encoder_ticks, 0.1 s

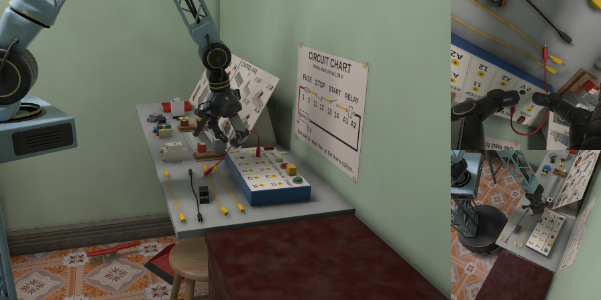R joints 26 30 7 124 8 16 -119, 616 -175 105, 21 2 -98, -4 100 1, 20, tips 0 -23 158, 30 125 156, 0 20 161, -30 125 156. Torso joints 568. Camera -226 -1225 565, 58 74 -34, 79 -62 0
2341,2389,2124,3455,2133,2228,689,20,0,-23,158,30,125,156,0,20,161,-30,125,156,568

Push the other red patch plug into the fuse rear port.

2274,2399,2072,3420,2067,2324,811,20,0,-22,158,30,125,156,0,20,160,-30,125,157,567
